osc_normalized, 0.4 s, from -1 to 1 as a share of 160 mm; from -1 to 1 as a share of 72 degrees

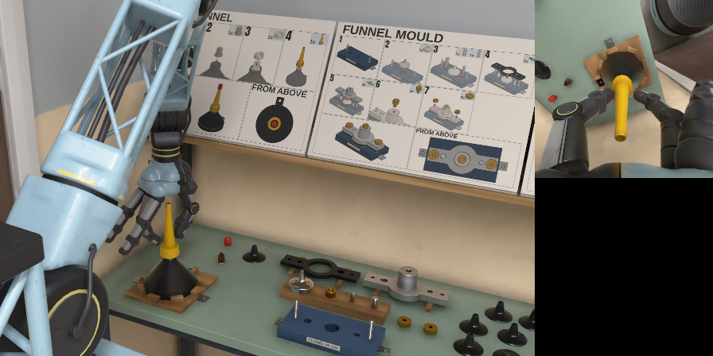R 654 241 966, 0 1 -100, -92 39 1, 32, tips 0 -29 176, 30 119 162, 0 27 178, -30 124 157. Camera -384 -530 1607, 83 42 -37, 46 -88 3

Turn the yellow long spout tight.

[-0.003, -0.010, 0.000, 0.000, -0.003, 0.563, 0.58, 0.000, 0.000, 0.000, 0.000, 0.000, 0.000, 0.000, 0.000, 0.000, 0.000, 0.000, 0.000]
